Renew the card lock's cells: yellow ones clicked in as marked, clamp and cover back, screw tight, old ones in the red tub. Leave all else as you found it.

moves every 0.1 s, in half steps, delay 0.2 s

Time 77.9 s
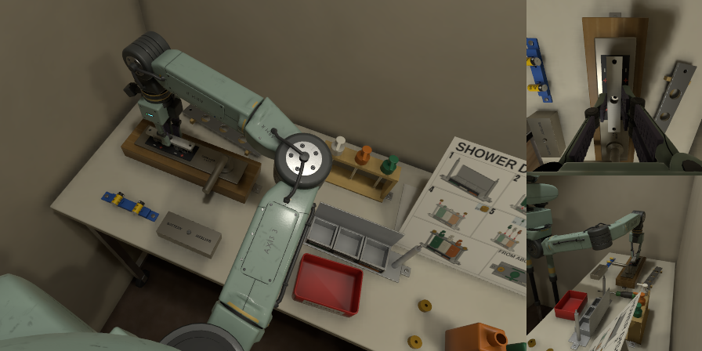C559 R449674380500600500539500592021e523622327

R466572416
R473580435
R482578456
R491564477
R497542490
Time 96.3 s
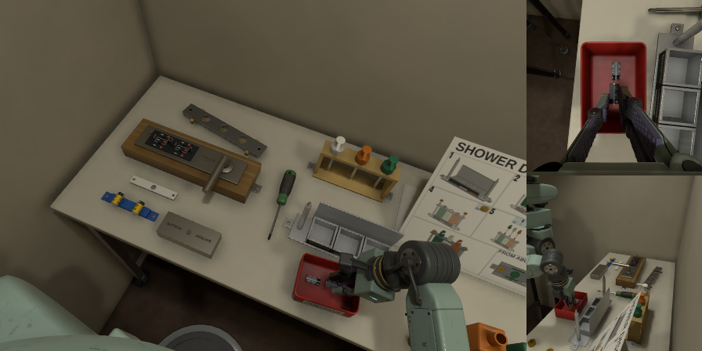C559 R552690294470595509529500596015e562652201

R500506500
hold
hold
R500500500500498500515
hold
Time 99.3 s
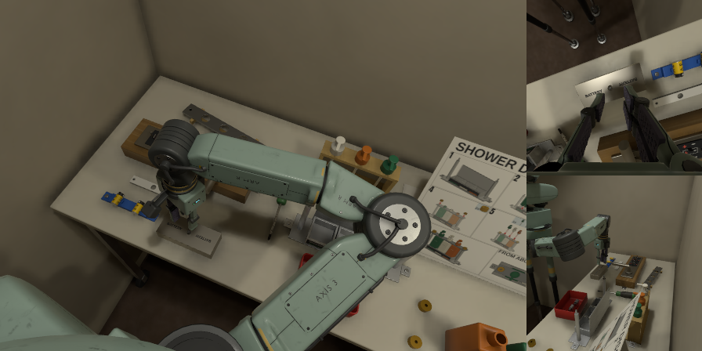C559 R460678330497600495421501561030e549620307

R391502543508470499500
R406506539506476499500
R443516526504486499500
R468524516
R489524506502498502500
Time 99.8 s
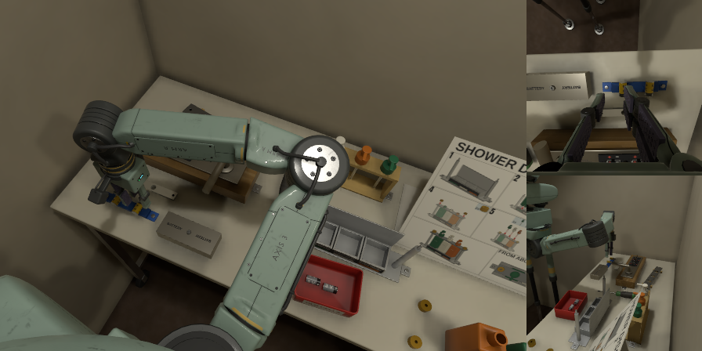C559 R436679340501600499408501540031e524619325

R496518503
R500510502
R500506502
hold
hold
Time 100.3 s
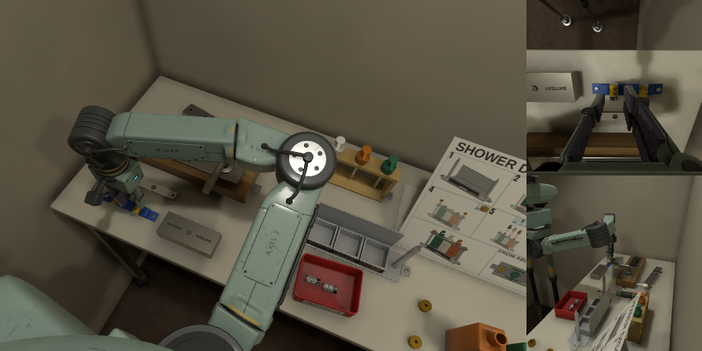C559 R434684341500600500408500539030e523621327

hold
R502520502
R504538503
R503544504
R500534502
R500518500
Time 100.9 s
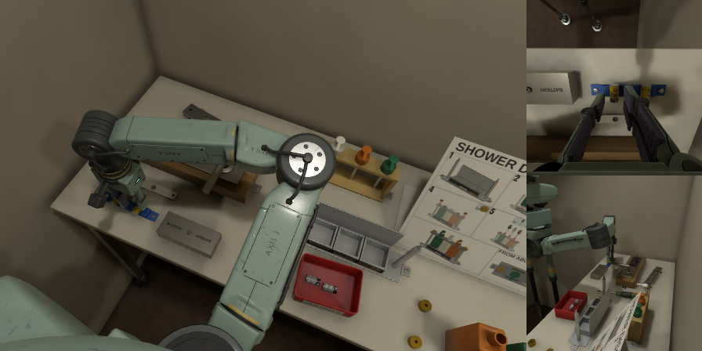C559 R434689342500600500408500539030e523623327

R500506500
hold
hold
R500500500500500500469
hold
hold
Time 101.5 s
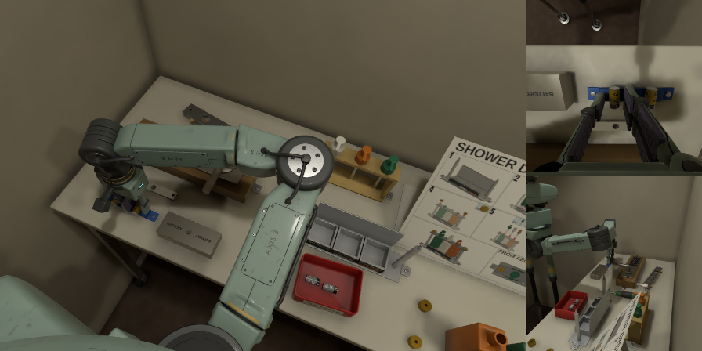C559 R435692342500600500408500539030e523625328

hold
hold
hold
hold
hold
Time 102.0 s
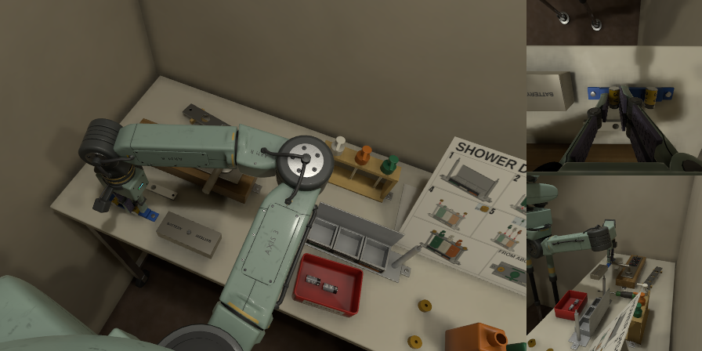C559 R434692342500600500408500539016e523625328

hold
hold
R503472504
R507446509500506500500
R521440534500530500500
R534456556500554500500
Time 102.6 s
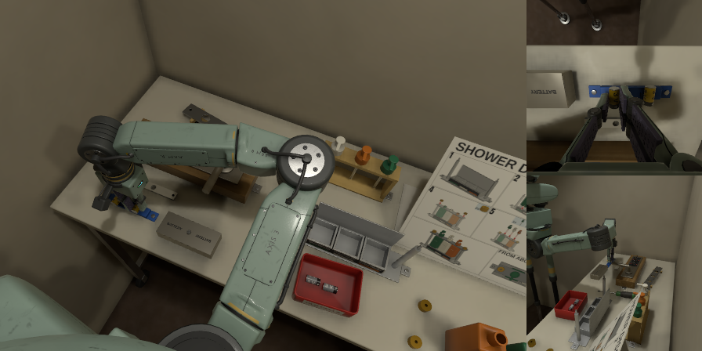C559 R435687343500600500408500540016e524622327

R539468565500568500500
R538476559500572500500e515490488
R534480554500574500500e512508496
R532482554500576500500
R532482554500576500500
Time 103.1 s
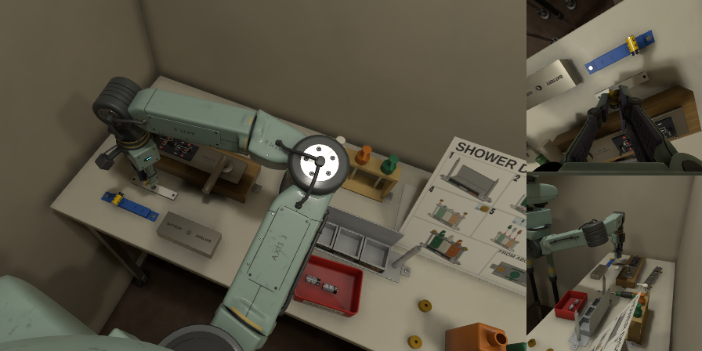C559 R444678357500600500445500583016e528619323

R533482550502574498500
R533480552502574498500
R534478556502572500500e500496498
R536482560500566500500e501516506
R536488558500558500500e499514506
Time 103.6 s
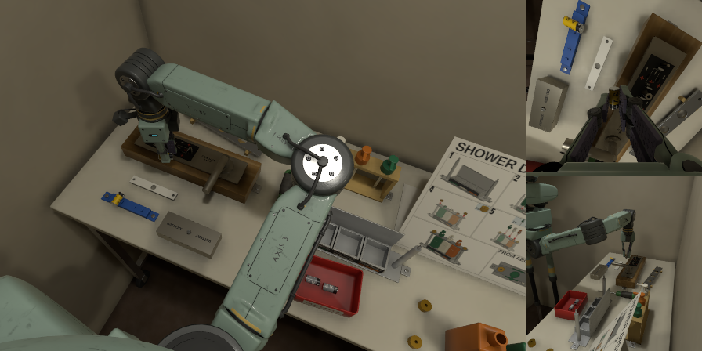C559 R453673371500600500509500600016e528616322

R523502539500538500500
R511516521502516500500
R505520507502504500500
R503516504
R500508500
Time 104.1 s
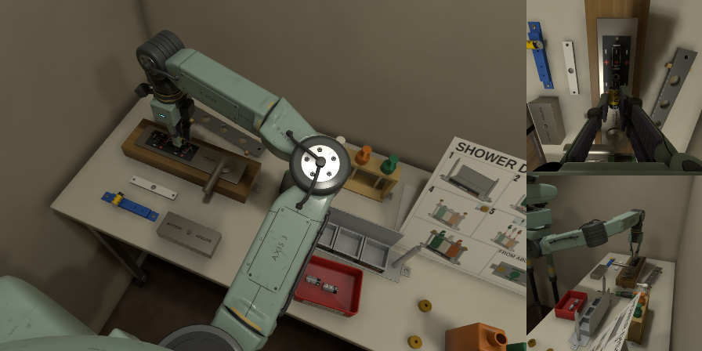C559 R458674380500600500538500593016e528619323

R500504500500500500500
R500502500
hold
hold
R500506500
R500512500
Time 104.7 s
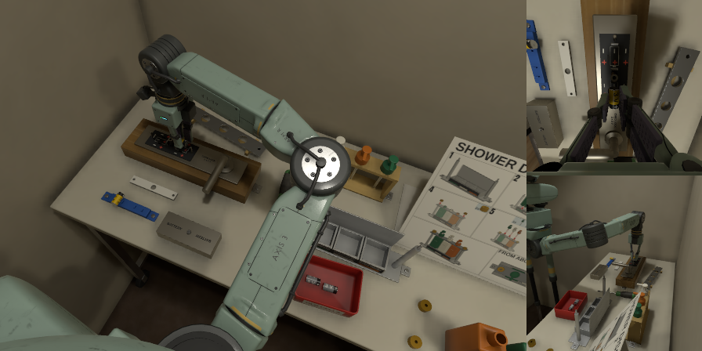C559 R458675380500600500538500592016e528619323

R500514500
R500512500
R500510500
R500508500
R498506500
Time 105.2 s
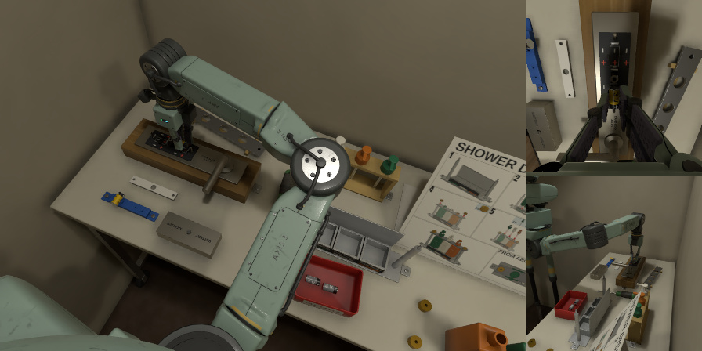C559 R458678380500600500538500593016e529620323

R496504501
R498506500
hold
R500504500
hold
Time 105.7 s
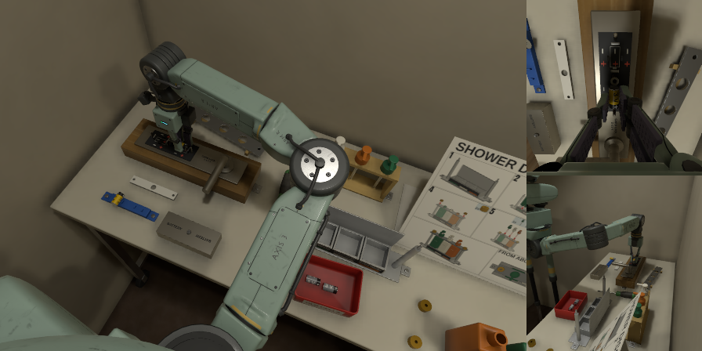C559 R458680380500600500538500592016e529621324

hold
R498502500500500500510
R498502500500500500507
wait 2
R502496500
R502492500
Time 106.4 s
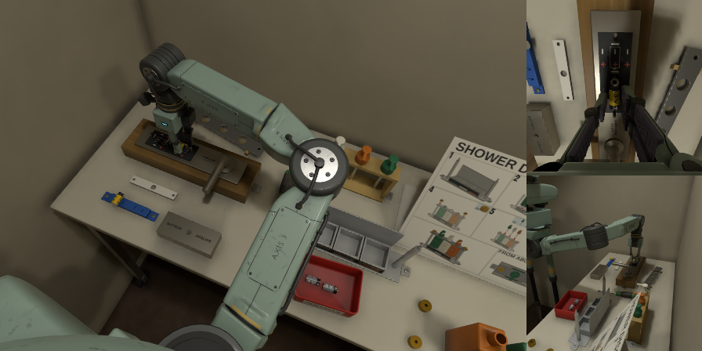C559 R458680380500600500538500592023e529621324

R500488500
R500486500
R500488500
hold
hold
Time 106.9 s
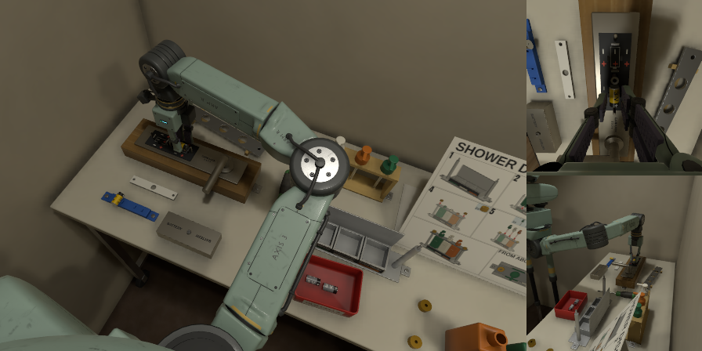C559 R458678380500600500538500593023e528620323

hold
R500500500500500500477
hold
hold
hold
hold
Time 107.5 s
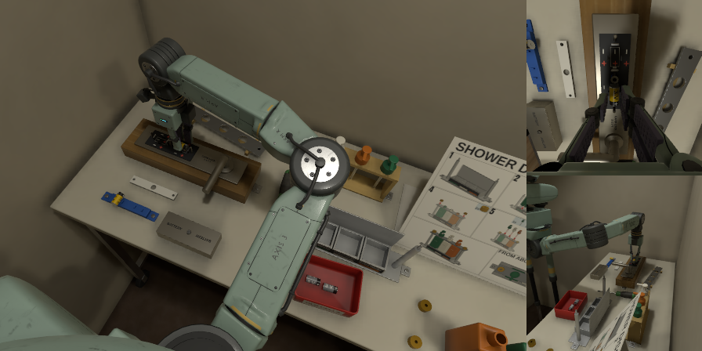C559 R458677380500600500538500592015e528620323

hold
R500504500
R500510500
R500516500
R500516500
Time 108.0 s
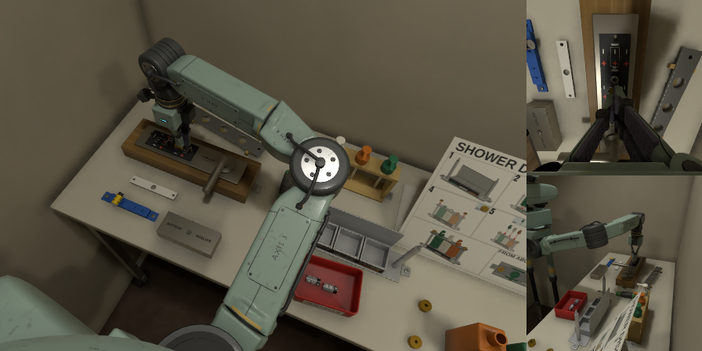C559 R458678380500600500538500592000e528620323

R500520500
R500522500
R500518500
R500518500
R500516500
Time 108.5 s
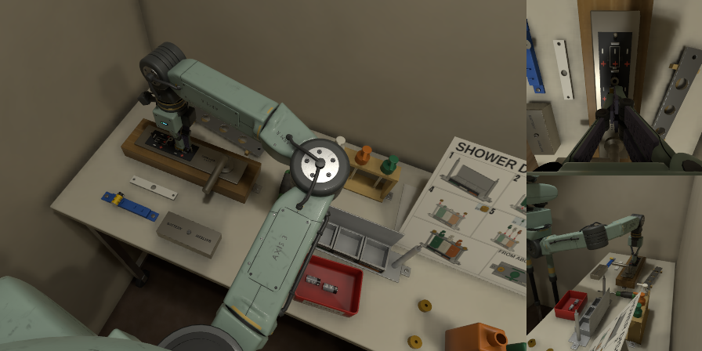C559 R458680380500600501538499592000e529621324

R500510500
R500506500
hold
hold
R494478497500498500524
R486454488500490500500
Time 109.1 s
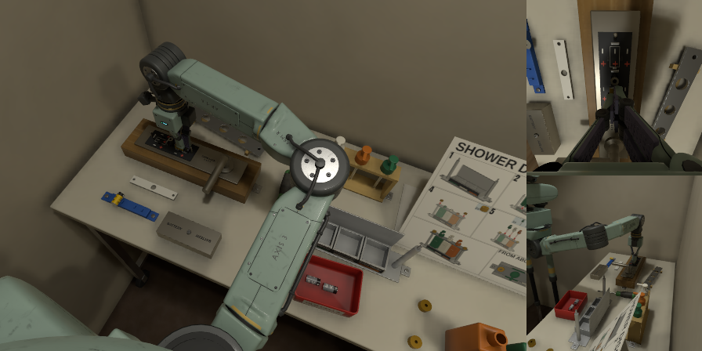C559 R458679380500600500538500592000e529621324

R463456469500466500500
R442478447498442500500
R436500444500430498500
R443508449500428500500
R447510453500426500500
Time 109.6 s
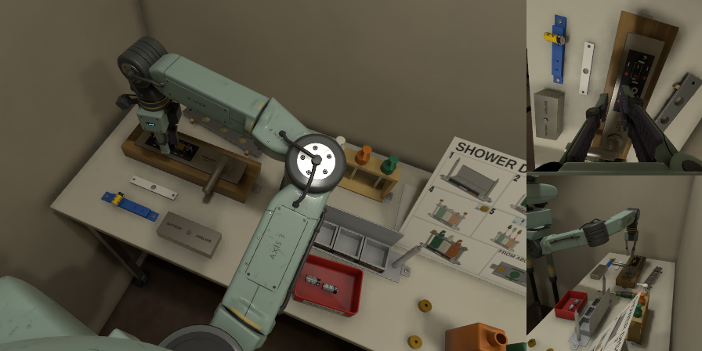C559 R448673371500600500504500600028e525618325

R449510454498426500500
R451510454498428500500
R451510454500428500500
R449512454500428500500
R445512453500430500500
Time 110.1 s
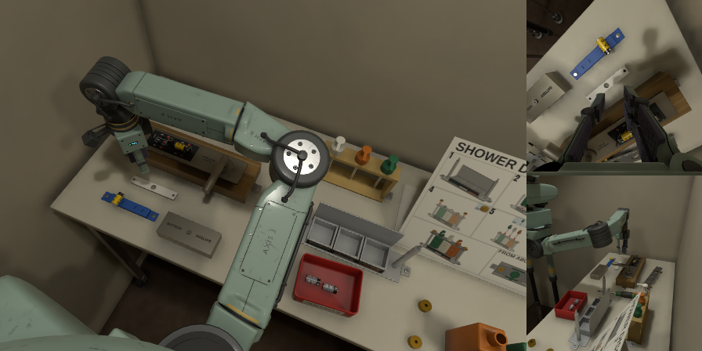C559 R435675359500600500442500581030e519622329

R441514449498434500500
R445518449498444500500
R461524463500462500500
R479528483500482502500
R493524495
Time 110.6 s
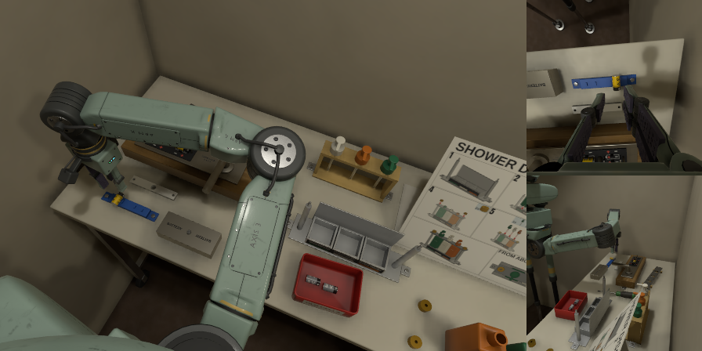C559 R421680347501600500409501541030e510626333

R500516498
R500510500500500500500
R500506500
hold
hold
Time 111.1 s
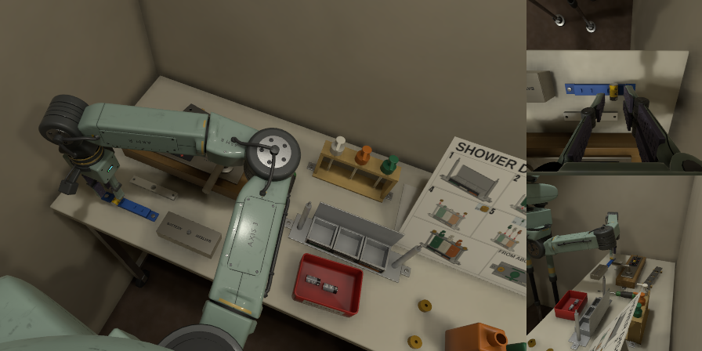C559 R420684347500600500408500539030e510628334

R500500500
hold
R500504500
R503520504
R505536505
R505542505
R502536502
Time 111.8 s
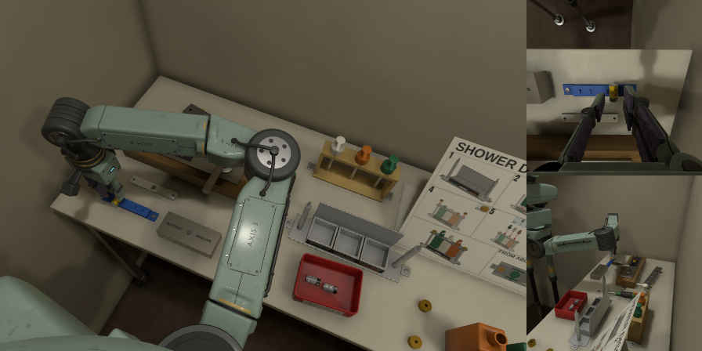C559 R421687347500600500408500539030e510630334

R500520500
hold
hold
R500500500500500500470
hold
hold
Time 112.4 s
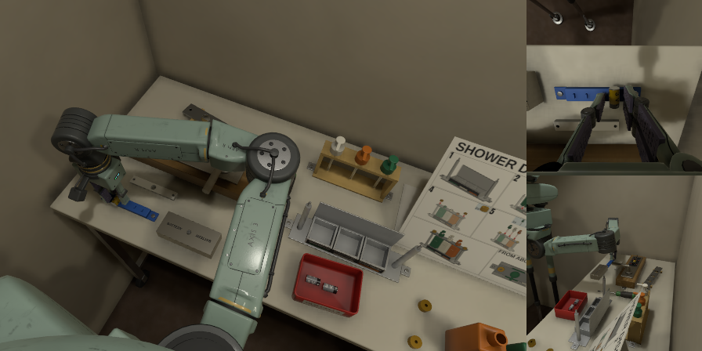C559 R421692348500600500408500539030e511632334

hold
hold
hold
hold
hold
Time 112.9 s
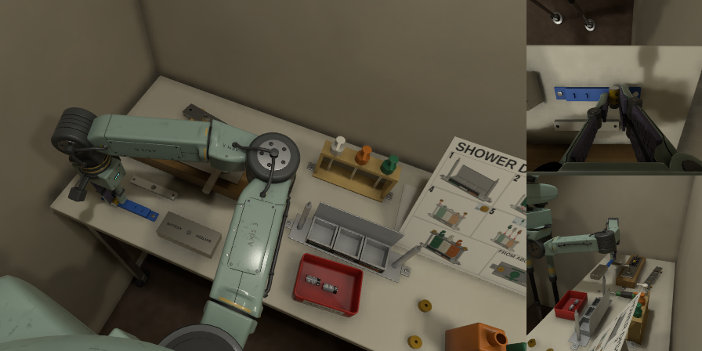C559 R421692348500600500408500539016e511632334

hold
hold
R505470509500506500500
R511444521500516500500
R526440545500542500500
R537458564500566500500
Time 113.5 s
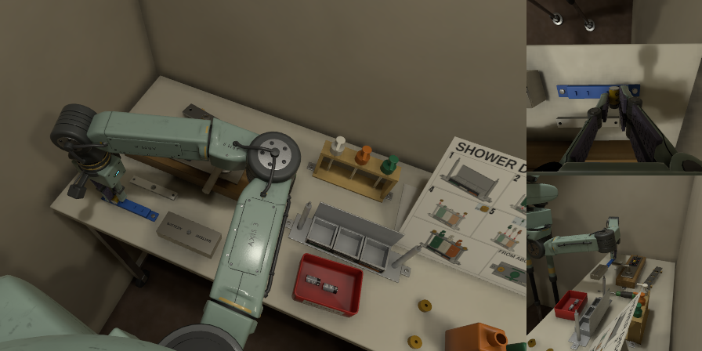C559 R422687350500600500410500543016e511630334

R542470569500578500500
R537474564500580500500
R534476556500580500500
R534478556500580498500
R534478558502582498500
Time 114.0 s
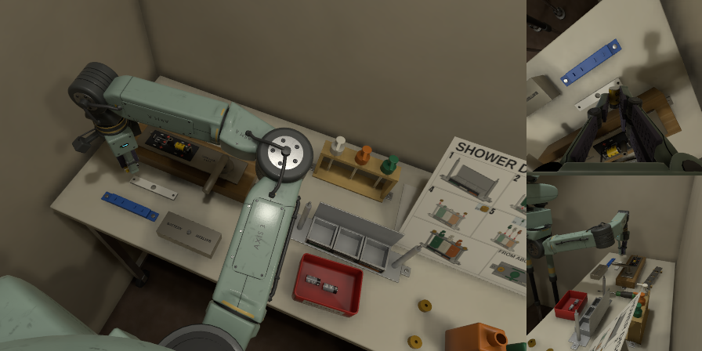C559 R432678365499600499455500589016e515623331

R534476560502582500500
R537476564502580500500
R539478567500574500500
R531494552500552500500
R521510534502530500500
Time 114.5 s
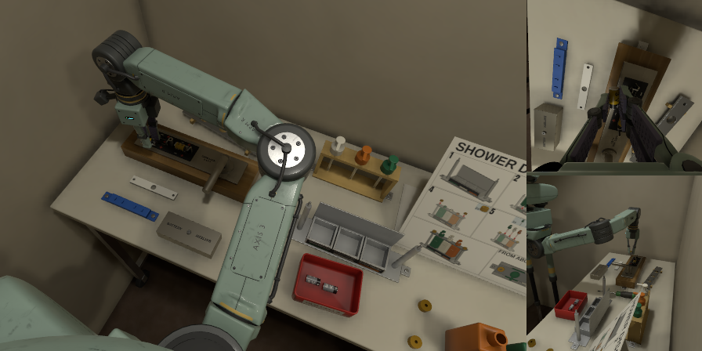C559 R441672381500600499525501597016e514619329

R510520515502512500500
R503516508
R500512502500500500500
hold
hold
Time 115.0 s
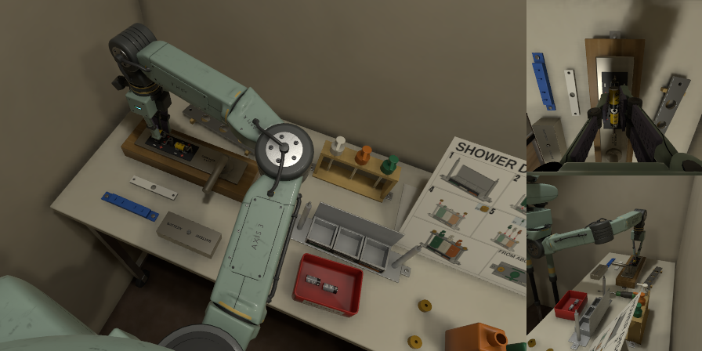C559 R444675386500600500538500592016e515620330

R500500500
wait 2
R500506500
R500512500
R500516500
R500514500
R500510500
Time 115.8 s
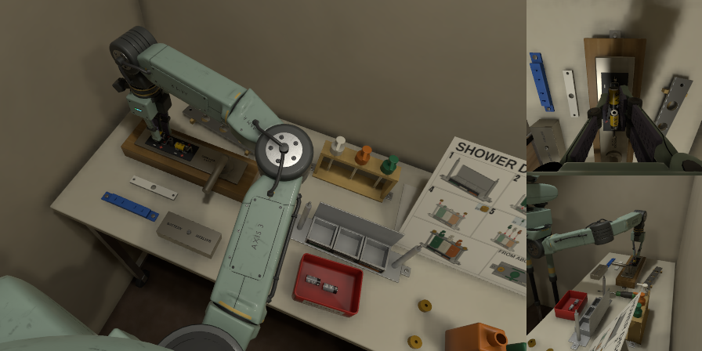C559 R444677386500600500538500592016e515621330

R500508500
R500506500
R498504500
R498504500
R498506500
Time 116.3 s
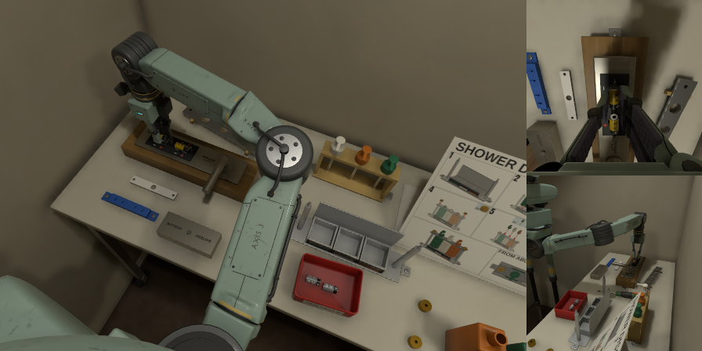C559 R444679386500600500538500592016e515622330

hold
hold
R498502500500500500510
R498502500500500500507
hold
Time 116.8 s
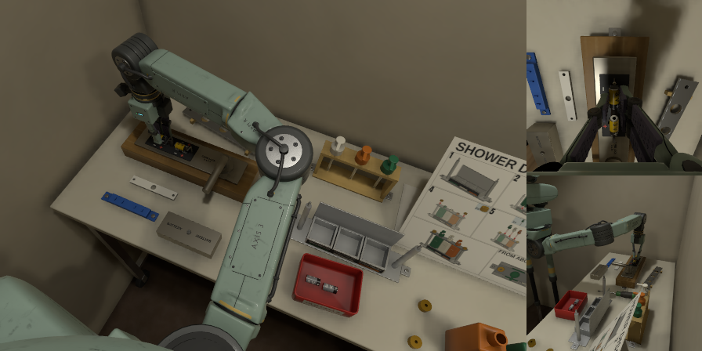C559 R444680386500600500538500592016e515622331

hold
hold
R500494500
R500490500
R500486500
R500486500
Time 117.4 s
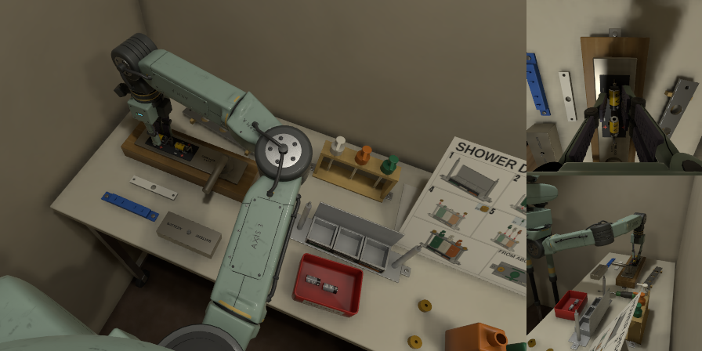C559 R444680386500600500538500592023e515622330

R500490500
hold
hold
hold
R500500500500500500477
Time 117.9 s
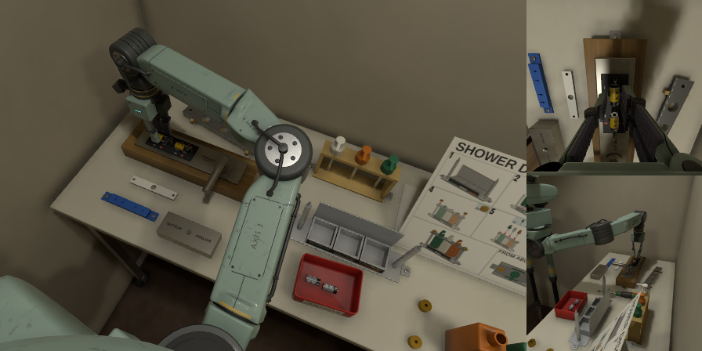C559 R444677386500600500538500592023e514621330

hold
hold
hold
hold
hold
R500504500
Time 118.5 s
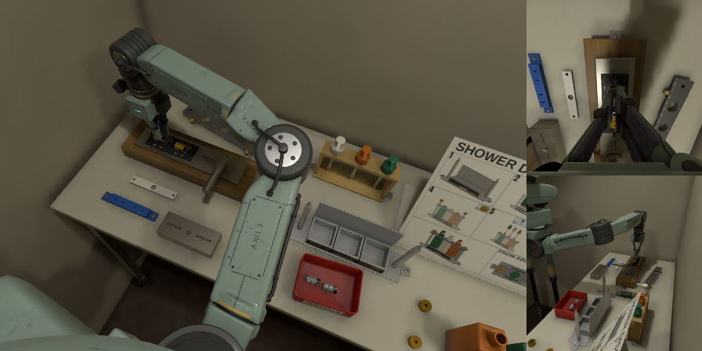C559 R443677386500600500538500592000e514621330

R500510500
R500516500
R500518500
R500522500
R500522500
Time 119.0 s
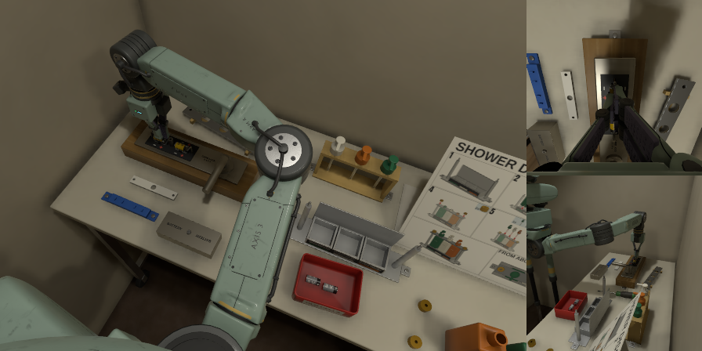C559 R443679386500600500538500592000e515622330

R500518500
R500520500
R500516500
R500510500
R500506500
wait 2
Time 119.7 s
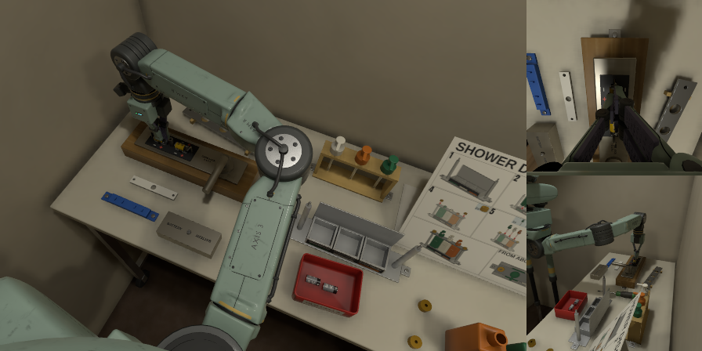C559 R444680386500600500538500592000e515622331

R499480496500500500530
R498458484
R493458448
R490484413
R490516396
R490540398
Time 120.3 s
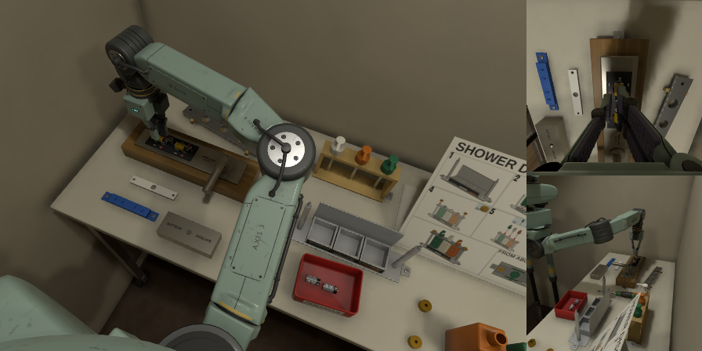C559 R443673379500600500538500592016e518617327

R491550416
R492550443
R496542470
R498532486
R499520496
